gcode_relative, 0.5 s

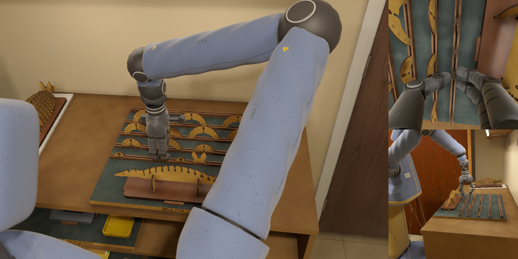R 702 -46 70, 6 -2 -100, -100 1 -6, 11, tips 0 -17 177, 15 16 178, -15 16 178. Base. Camera -146 -307 905, 75 14 -65, 15 -99 -4

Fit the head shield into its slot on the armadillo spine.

G91 G1 X-0.1 Y0.3 Z-15.4 A0.2 B-0.2 C0.0 S10.9
